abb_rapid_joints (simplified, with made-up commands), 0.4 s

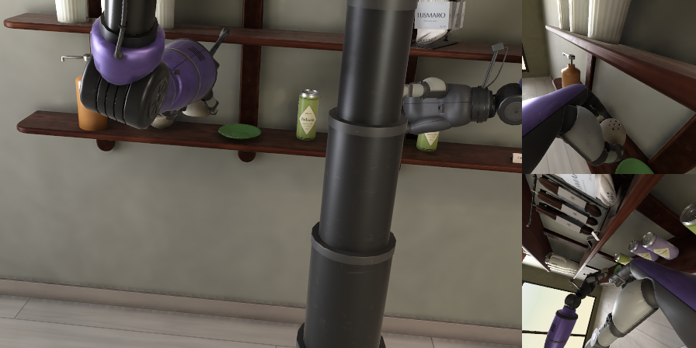R joints -43 59 -18 106 20 38 116, 356 -365 220, 23 97 8, 92 -20 -33, 168, tips 26 -18 216, 37 182 218, 7 183 219, -22 184 213, -49 181 180. L joints 23 -1 -47 70 -24 -40 110, 839 -119 89, 36 -63 -68, -87 -50 0, 53, tips 26 -27 218, 26 -134 219, 11 -79 109, -18 -75 98, -39 -73 89. Torso joints 702. Camera -628 658 592, 75 -53 -40, -55 -83 5
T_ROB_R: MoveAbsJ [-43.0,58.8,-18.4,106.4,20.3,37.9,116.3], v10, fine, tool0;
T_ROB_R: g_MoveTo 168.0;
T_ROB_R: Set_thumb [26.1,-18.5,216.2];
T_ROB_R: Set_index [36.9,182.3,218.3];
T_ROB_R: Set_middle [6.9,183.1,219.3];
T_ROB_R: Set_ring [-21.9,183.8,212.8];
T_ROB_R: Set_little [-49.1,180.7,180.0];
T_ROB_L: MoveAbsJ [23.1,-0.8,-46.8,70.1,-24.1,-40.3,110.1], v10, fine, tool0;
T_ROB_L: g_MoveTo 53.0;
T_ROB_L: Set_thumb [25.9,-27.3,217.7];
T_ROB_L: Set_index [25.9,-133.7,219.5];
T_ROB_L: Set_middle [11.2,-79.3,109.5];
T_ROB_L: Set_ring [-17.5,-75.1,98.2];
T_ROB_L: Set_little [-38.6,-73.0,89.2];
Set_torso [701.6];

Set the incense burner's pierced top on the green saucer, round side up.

T_ROB_L: MoveAbsJ [23.8,-0.7,-55.7,71.8,-25.2,-43.6,116.8], v300, fine, tool0;
T_ROB_L: g_MoveTo 38.0;
T_ROB_L: Set_thumb [29.0,-51.6,214.6];
T_ROB_L: Set_index [28.5,-109.9,215.6];
T_ROB_L: Set_middle [11.3,-78.5,110.1];
T_ROB_L: Set_ring [-18.4,-75.0,98.4];
T_ROB_L: Set_little [-37.2,-72.1,90.0];
